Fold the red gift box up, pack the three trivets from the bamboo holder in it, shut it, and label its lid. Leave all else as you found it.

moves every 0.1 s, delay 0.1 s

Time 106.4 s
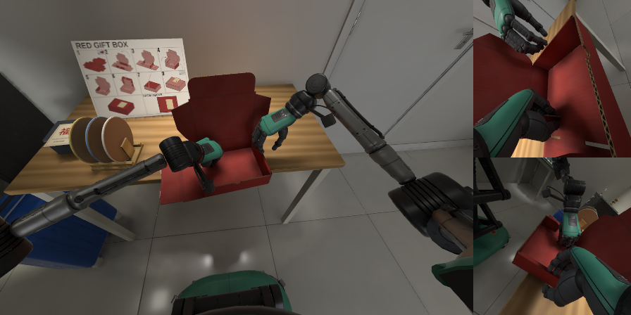C551 R527601343499600501402500479028t515525624i521568625m504569625r488569621l473571609e591571283 L479617340479594528426504432000t515461624i521449624m503449625r488448620l473448608e400573262

R501508501i500501500 Lt506465481i498518491m502508495
hold
Li498515493m501509495
Ri500502501 L499509499t504472487i498511495m500507496r500502499
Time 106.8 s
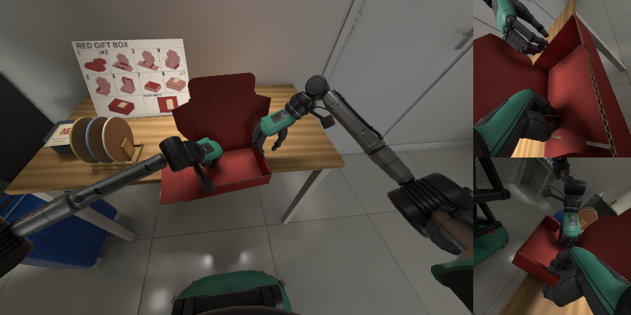C551 R527601343499600501402499479027t515525624i521567625m504569625r488569621l473571609e591572283 L479616340479594529426505432000t516461624i522450624m505449625r488448620l473448608e400573263

L498507498498501500500t500490497i498504498m500502499r500501500l500501500
L497505497498502500500t499500500i498499500m500499500r500499500l499499500
Ri500503501 L497501499499503501500t500501500i500499500m500499500r500499500l500498500
Rm500499500 L496499499499504501500t500499500i500501500l500500499
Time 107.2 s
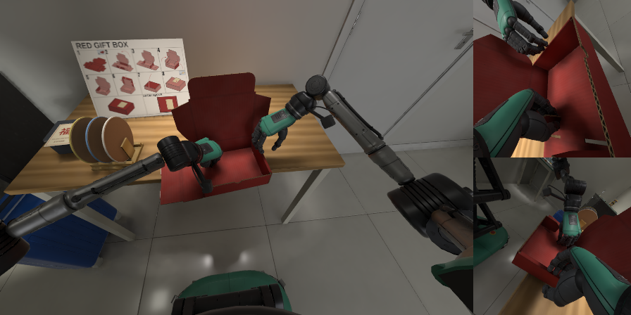C551 R527601343499600501402499479028t515525624i521568625m504569625r488569621l473571609e591572283 L478616339480594528425504434001t516463624i522447625m504447625r488447621l473447608e399572262

L493494497499509500500t500499500i499500500r500499500l500499500
L489489496499515499500t500502499i500496500m501496500r500496500l500498500
Ri499503501 L487487495498519498500t500509499i500489500m500489500r500491500l499487501
R500508500i499504501m500501500 L486486496498519497500t500502499i500497500m500495500r500497500l499493501
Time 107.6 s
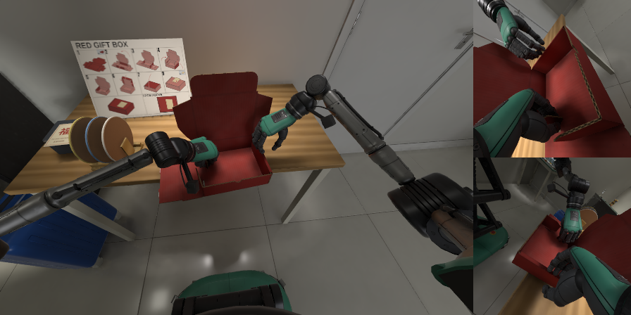C551 R527601343499600501402499479027t515525624i521568625m504568625r488569621l473571609e591572283 L475613337486594530414504449008t516466624i522444625m504443625r488442621l473442608e393567260

R501511500i499503501 L486478497497513495500t500505500i499494500m500494500r500494501l499491501
R501514501 L485468499495507493500t500507500i499491500m500492500r500490501l500491500e484478494
R501517501 L484456501493499490500t499513500i500484500m500486500r500489501l500488500
R501520501i500505501 L484453503493493489500t499516500i500482500m500483500r500487500l500485500
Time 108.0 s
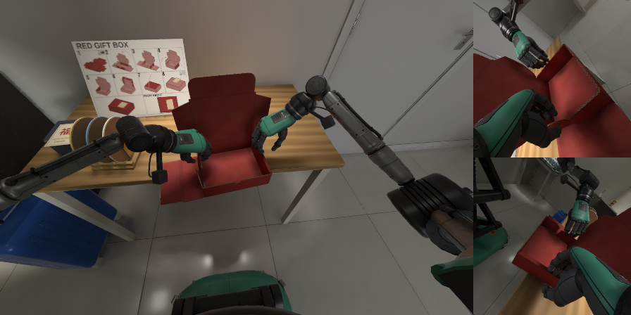C551 R527601344498600501402498479027t515525624i521567625m504568625r488569621l473571609e591572283 L470603336497596527409508460023t516473624i521435625m504434625r488434622l472431609e388561258

R502520501 L490468503495494492500r500488500l500488500
Ri499506502 Li500494500r500491500l500493500
Ri499507503 L500500503r500495500
Ri499508503m500503502
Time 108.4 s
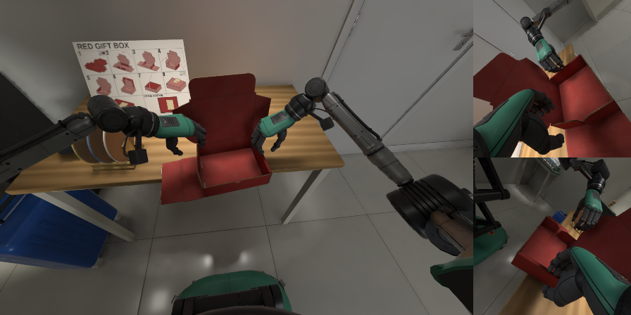C551 R526602344497600501402497479026t515525624i521566624m504567624r488569621l473571609e591572283 L467592336504597522412514454051t515487624i521420625m504420625r488420622l472417609e385556256

hold
Ri500509503m500503502
Rm500504502
Ri500509503
Ri499510503 L500502504
L500503505
L500503505
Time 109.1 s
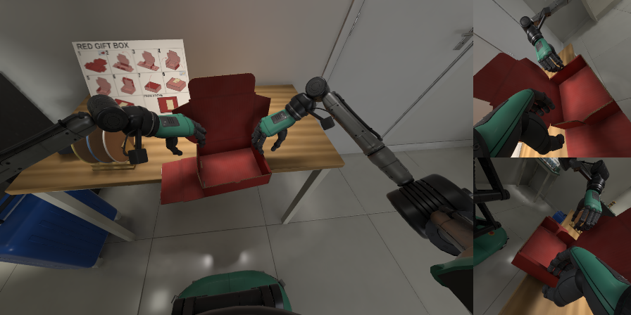C551 R527602344497600501402497479027t515525624i521567625m504568625r488569621l473571609e591572283 L466592337504597522412514454052t515487624i521420625m504420625r488419622l472417609e385556256

Ri500511502
hold
Rm499503501
hold
Ri500511502 Le504510499
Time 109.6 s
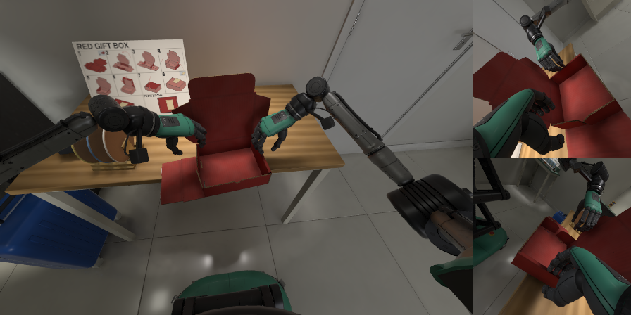C551 R527602344497600501402497479028t515525624i521567625m504569625r488569621l473571609e591572283 L466593337504597522412514454052t515487624i521420625m504420625r488419622l472417609e385556257

L501501503e509523498
Ri500512502 Le514531497
Le517533496
Le520534496
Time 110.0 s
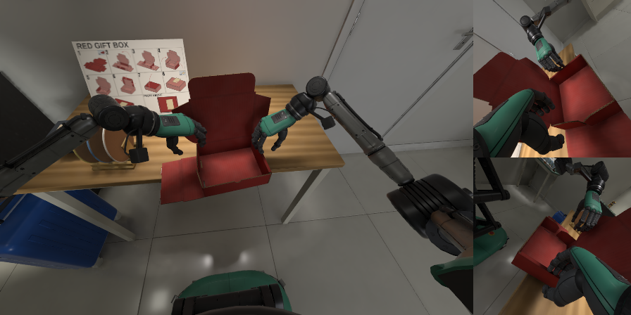C551 R527601344497600501402497479028t515525624i521568625m504570625r488569621l473571609e591572283 L467592337505597522413515454052t515487624i521420625m504420625r488419622l472417609e390567255

Rm500502501 Le524535496
Rm500501501 Le528534497
Ri500512502 L501501503e532533497
L501501503e535531498
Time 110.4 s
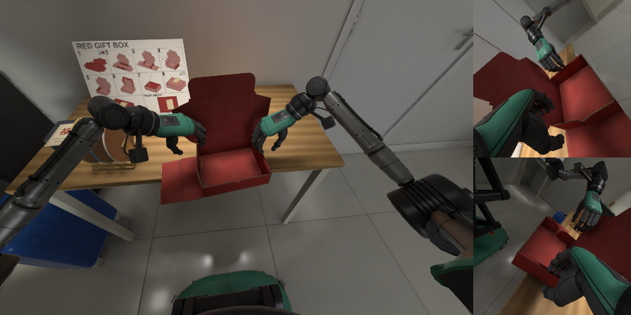C551 R527601344497600501402497479028t515525624i521568625m504570625r488569621l473571609e591572283 L467592337505597522413515454052t515487624i521420625m504420625r488419622l472417609e401581253

L501501503500500501500e539529498
Rm500500501 Le539525499
hold
Ri499513502 Le510505501
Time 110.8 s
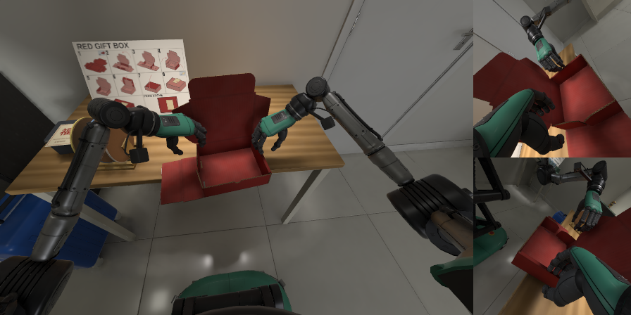C551 R527601344497600501402497479028t515525624i521568625m504570625r488569621l473571609e591572283 L467592337505597522413515453052t515487624i521420625m504420625r488419622l472417609e414591252

hold
Rm501500501
Rm501499501
R500513501t500498501i499515502m501501501r500501500l500501500 L495503497500499499500t500504500i500495500m500496500r500496500l500496500
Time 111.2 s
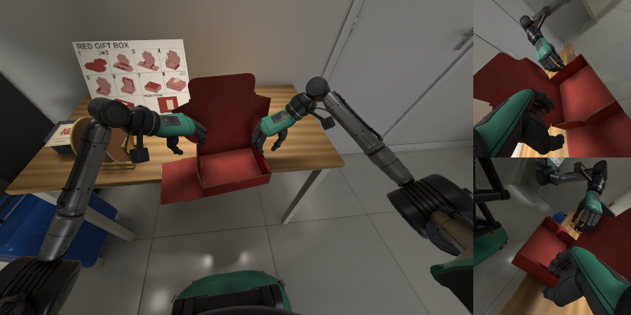C551 R527601344497600501402497478028t515525624i521568625m504570626r488569621l473571609e591572283 L467592337504597522413514453052t515487624i521420625m504420625r488419622l472417609e415591253

R497497501 L481506481500495495500t500510500i500490500m500490500r500490500l500492499
R485486499t500495500i499519500m500504500r500504500l500504500 L469509467500491491500t500515500i500485500m500485500r500485500l500488497
R465486496500500497500t500492499i500507498m500510500r500508500l500508500e485496513 L465509459500490489500t500517500i500483500m500483500r500486500l500487496e488512436
R452498492500500497500i501497498m500507499e477500514 L464509456500490489500t501516499i500487500m500484500r500488500l500487494e494509433
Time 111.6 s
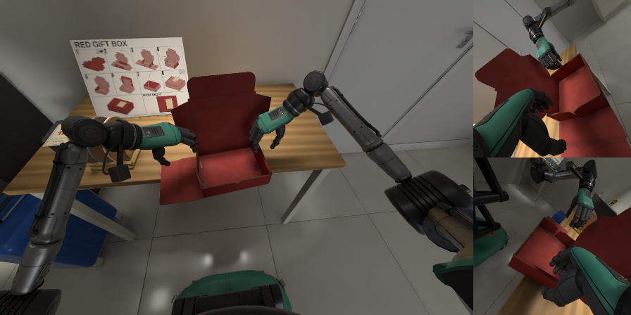C551 R520597342500600500402500479044t515520624i520585626m504574626r488574621l473576609e588571285 L456595325512597523420523445083t514502624i521404625m504404625r487404622l472404606e410595233

R452516492t500496500i501493499 L465510457500490490500r500491500e500505432
R462531494500500499500 L465511459500490490500i500496499r500492500e507501432
R479546496i500497500 L466513460501490490500l499497498e516498434
R492549498500500500500m499500500 L467518460501490491500e524496436
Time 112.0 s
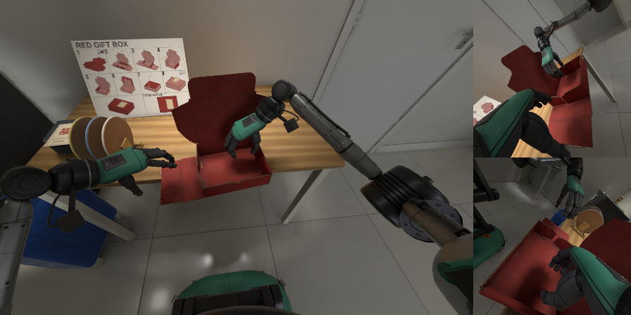C551 R505609340502600500402502478047t515516624i521578625m505578625r488578621l473580609e580575287 L442599308522594527433535434096t515512623i521395624m504394625r487393622l473398603e413596205

R500539499 L470526463502491493500
R501523499 L473533466504492494500
R501513499 L474539468505493494500
Rm500501501 L479536474504494496500e525488467
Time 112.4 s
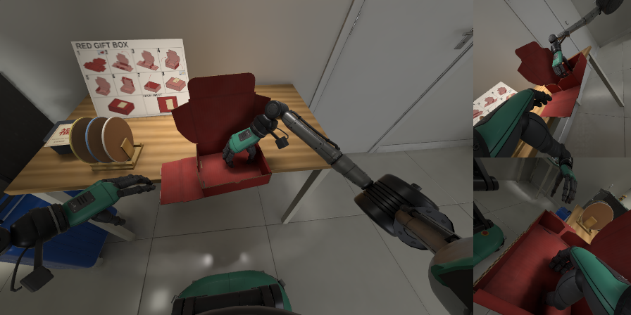C551 R504617341501600500402501479045t515516624i521577625m504577625r488578621l473580609e578578286 L432609296527590534444543430096t515512623i522395624m504394625r487393622l473399604e422594189

L488521487502496498500e511492482
Ri500502501
Ri500503501m500503501 L500501502
hold
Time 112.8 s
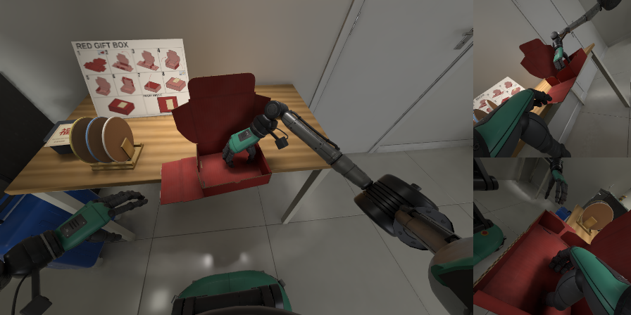C551 R504617340501600500402501479045t515515624i521576625m504576625r488578621l473580609e578578286 L427617290528588538448547429096t515512623i522395624m504394625r487393622l473399604e429591180

hold
Ri500504501m500504501
L500500501
Ri500505502m500504502 L499499500
Rt500502501m500504502
Rt500502500 L500500501
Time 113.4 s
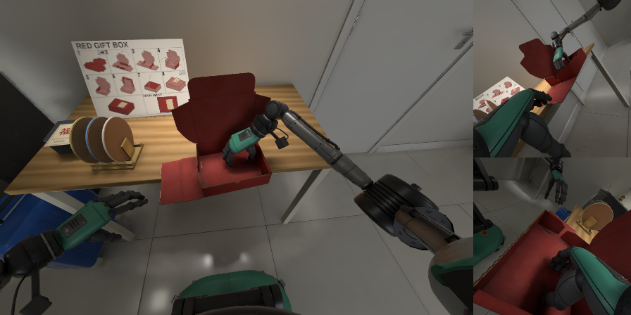C551 R504617340500600500402500479046t515515624i521576625m504577625r488578621l473580609e578578286 L427616290527588538448547428096t515512623i522395624m504394625r487393622l473399604e429591180

Ri499506501m500504501
Rm500504501 L500501502
hold
Ri499506500
Ri499507500
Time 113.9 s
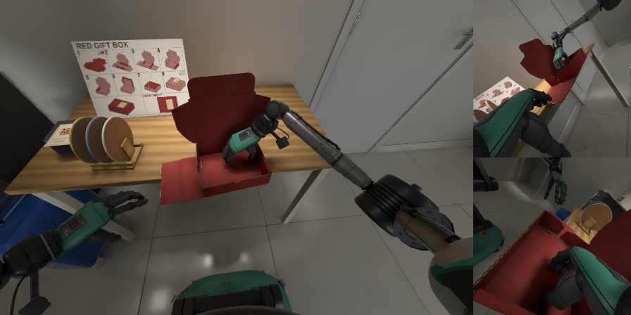C551 R504617341500600500402500479046t515516624i521577625m504578625r488578621l473580609e578578285 L427616290527588538448547428096t515512623i522395624m504394625r487393622l473399604e429591180

Rm500504501
hold
L499515505503503497500
L498534509509507492500
Rt501500500i499507500 L499547513512509489500e495511520
Rm501504501 L501548514512508489500e494512525
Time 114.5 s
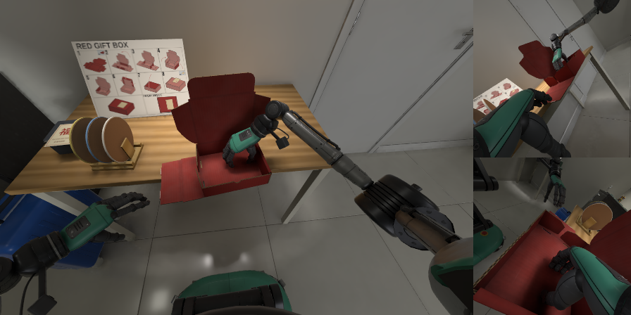C551 R504617341500600500402500479046t515516624i521577625m504578625r488578621l473580609e578578286 L427625292536583543448556436096t515512623i522395624m504394625r487393622l473399604e428594185

L512535513509506493500e501511521
Ri500507501 L527517512e508507509
L529494509501501499500e504500497
Rm500504502 L519476506500500499500t500495501i499503501m500501500r500501500l499500500e500496492
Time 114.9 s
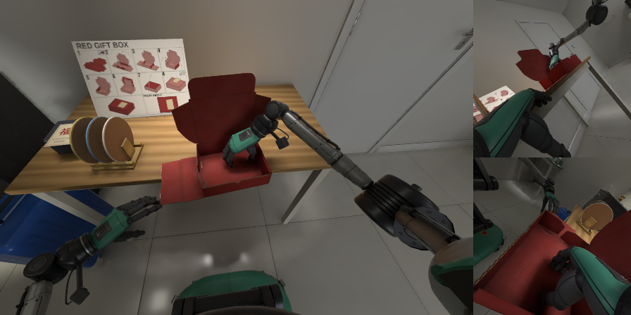C551 R504617341500600500402500479046t515516624i521578625m504578625r488578621l473580609e579578285 L435636297546574549449567446096t515512623i522395624m504394625r487393622l473399604e429597190

L509465508501501498500i499505501r500505500e495497497
Rt500500501 L506463513503504498500t500490502i500507502m500501500r500509500l500502501e491500505
L508464518503507497500t500479503i500512502m500505500r500508500l500502501
L511465521502509497500t501466501i500518502m500509500r500505500
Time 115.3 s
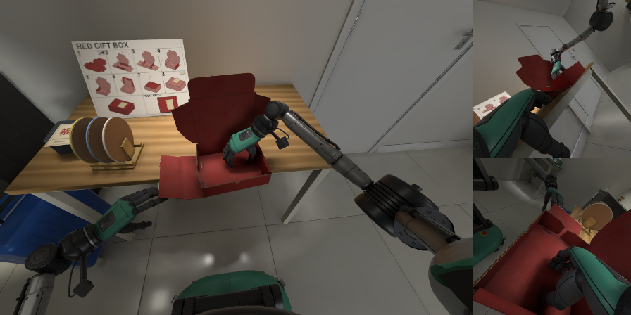C551 R504617341500600500402500479046t515516624i521578625m504578625r488578621l473580609e578578286 L439622301550571549449570450090t516504625i521401626m504397626r487400622l473402606e426597191

R501513499 L514467522502510497500t501466498i499518501m500509500r500503500l499500500
Rt500499500m499504502 L516469524501511498500t502467493i500518499m500510500r500504500l499502501
L518473526500512499500t499511499i500503498m500513500r500512500l500506503
L520475527500513500500m500513499r500515500l500512502
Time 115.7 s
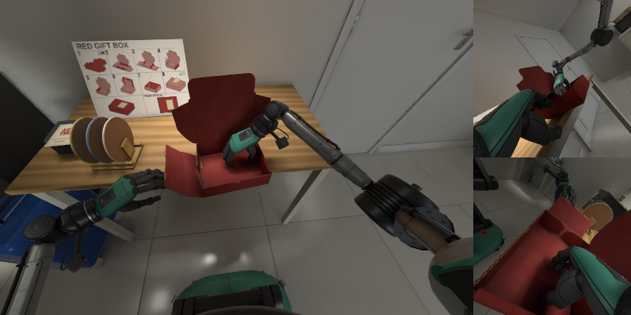C551 R504617341501600500402501479046t515517625i521578625m504578625r488578621l473580609e578578286 L446608310559569542444573460030t517463623i521424627m504412626r488406622l472405607e418599204

L524478526500512501500m500509499
L527480525499511501500t499508500m500505499l500506500
L531486523499510502500m500501500
Rt500499500 L533492521500510503500m500498500
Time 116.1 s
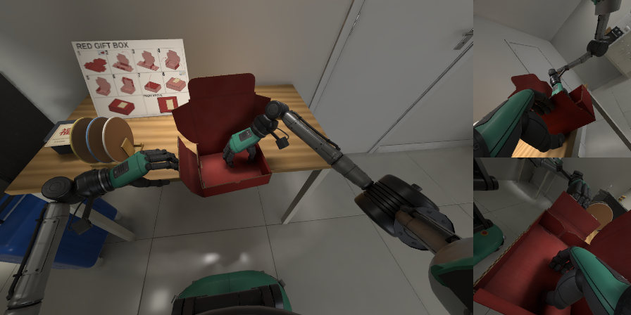C551 R504617341500600500402500479046t515516625i521578625m504578625r488578621l473580609e579578286 L457599319565569531438572470049t515487625i521421625m504424625r488419622l473417609e414599221

L532502517500507506500i501498500m500496501
L529510513500502508500
L521514508498499512500
Rt499498500 L512513505496499515500t500499500i500501500m500501500r500501500l500502500
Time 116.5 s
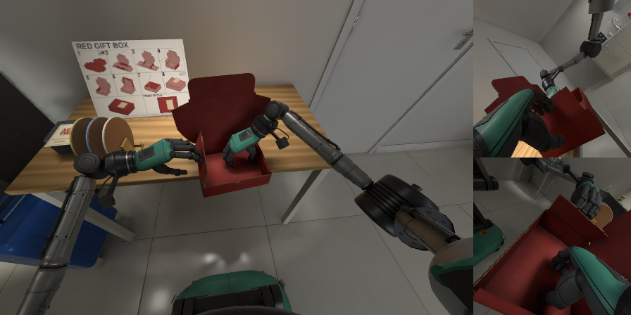C551 R504617341500600500402500478046t515516625i521578625m504578625r488578621l473580609e579578285 L468600324562574526430567475051t515487625i521420625m504420625r488419622l473417609e415599229

Ri501507501 L505510503495499516500t500493500i500507500m500507500r500507500l500507500
L504508503496500515500t500488500i499512500m500512500r500512500l500512500
L506507504498500513500i500512500r500507500l500506500
Rm499504501 L508506505499500510500t500496499i500505500m500506499r500506500l500505500
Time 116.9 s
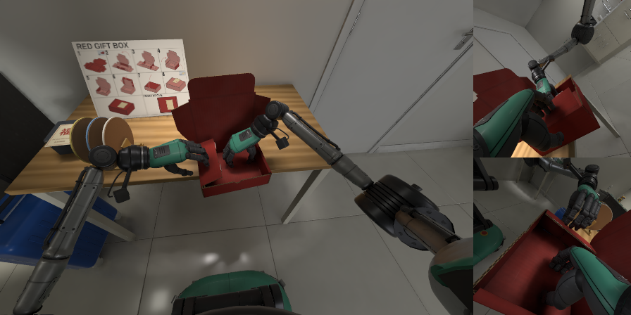C551 R504617341500600500402500479046t515516624i521578626m504578625r488578621l473580609e578578286 L472604326543587522417548472038t515479625i521426625m504425626r488428622l473426609e411596235

L508506505499500510500t500497500i500505500m500505499
Ri501507500 L508506504498501512500t500495499i500503500r500501500l500501500
L507507504496501514500t501488498i500505499m500502500
L505508503495500516500t500501500i500499500m500499501
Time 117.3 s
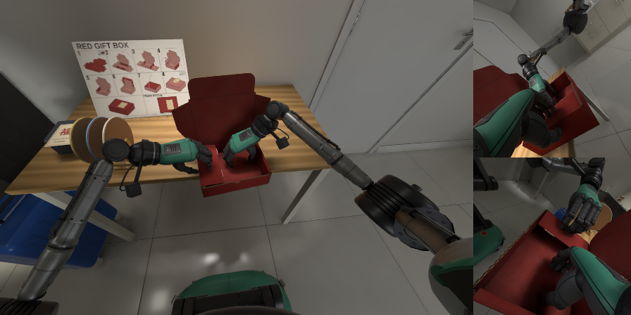C551 R504617341500600500402500479046t515516624i521577626m504578625r488578621l473580609e579578286 L474605326531593521411536472028t515474624i521431625m504432625r488431622l473429609e410595239

L504509503495500515500t500502500
L504511503496500513500t500501500r500502500l500501500
L503512503496500511500t501492499i500503500m500502500r500506500l500506500
L502511502496500511500
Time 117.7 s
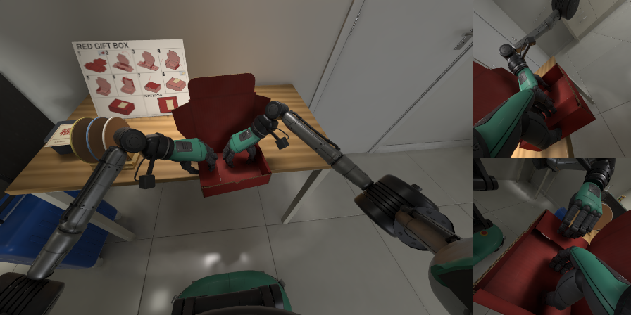C551 R504617341500600500402500479046t515516624i521578625m504578625r488578621l473580609e578578286 L476608327510598515405514470030t515476624i521431625m504430625r488432622l473429609e410592247

L501510502496500511500
L502511502496500511500
Rm500503502 L501512502495500510500t500498500i500501500m500500499r500499500l500499500
L501512502494500511500m499500500r500501499l500501500
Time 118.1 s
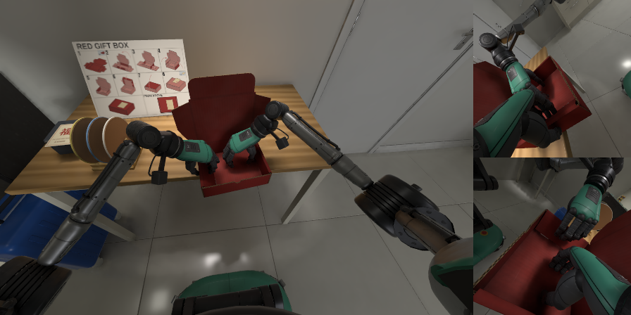C551 R504617341500600500402500479046t515516624i521578625m504578625r488578621l473580609e579578286 L476611327496599511405500470026t515474624i521433625m504433625r488436622l473434609e412590252

L500512502493499511500t502481494i499509497m500504499r500503499
Ri501507501 L499511502492499512500t504465486i499517494m500509498r500505498
Rt499498500 L498509502493499508500t506458479i499521492m501511496r500505498
L496509501i500519493
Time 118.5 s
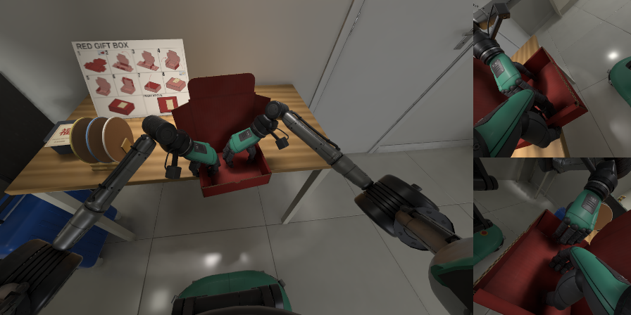C551 R504617341500600501402500479047t515516624i521578625m504578625r488578621l473580609e578578286 L475614327479598501406481471021t515472624i520437624m504434624r487437621l473435609e415587259

L495509500498500500500t506458479l499501500
L494510500r501503500
L495509500499500498500t505463481r501503500l500501500
L497507500499499496500t504467483r500503500
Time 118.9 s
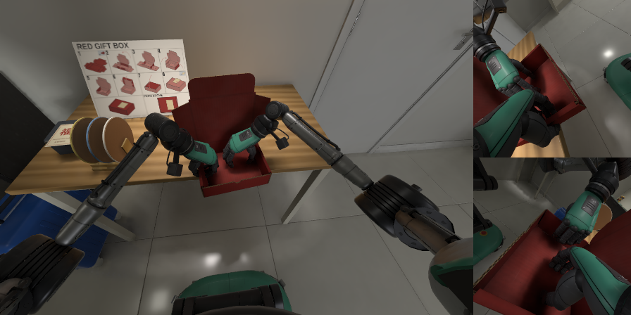C551 R504617341500600500402500479047t515515624i521577625m504577625r488578621l473580609e579578286 L473615327478598500407479471004t516461621i522443622m505441622r488440620l472436609e414588258

L498505500500500495500t504468483i498516494m500506499l500503500
L497504500500500496500
L497504500501500495500i499517493m500508498r501504499
L498504501501500495500i500519492l500501500
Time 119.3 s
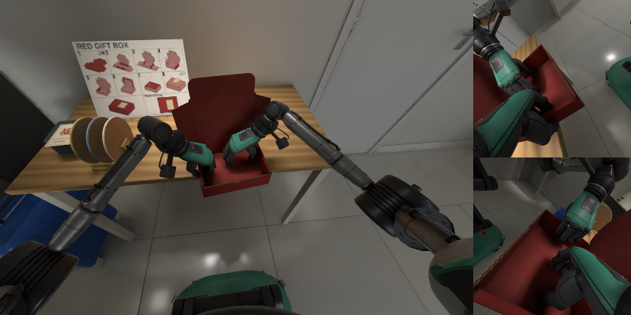C551 R504617341500600500402500479047t515516624i521578625m504578625r488578621l473580609e578578286 L472614326485599501406486470004t515459621i520441623m504440623r487439621l472438609e412588255

L498504501501500494500
L498503501501500494500
L498503501
L499504501499500500500t505471484m500509496r500506498l500502500
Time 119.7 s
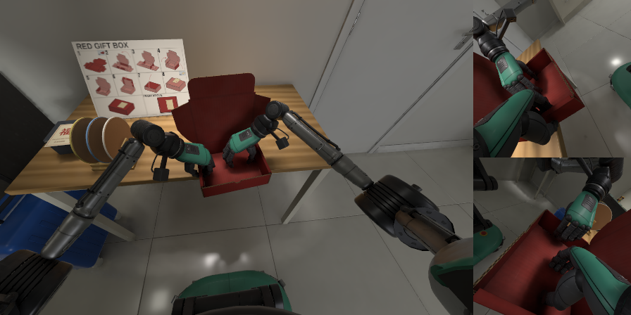C551 R504617341500600500402500479047t515516624i521578625m504578625r488578621l473580609e579578285 L472614326493600504405494470004t515459621i520441624m504440624r488439621l472439609e411589252

hold
L499505501499499502500
L499506501499499502500
L499506501499499503500
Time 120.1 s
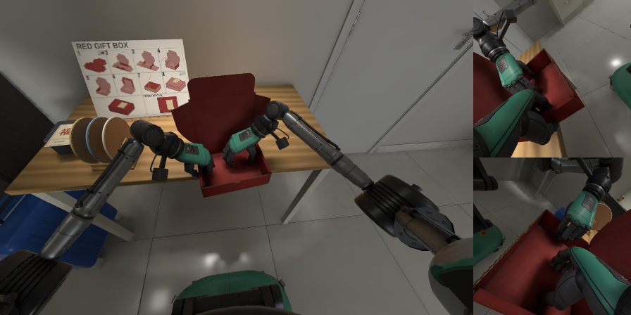C551 R504617341500600500402500479047t515516624i521578626m504578625r488578621l473580609e578578286 L472615326491600503405492470004t515459621i520441624m504440624r487439621l472439609e411589253

hold
hold
L498505501499500500500t505474487i500518492
Rt499498501m499504501 L498503501499500499500t502487495i500508497m500504498r500502499l500501500
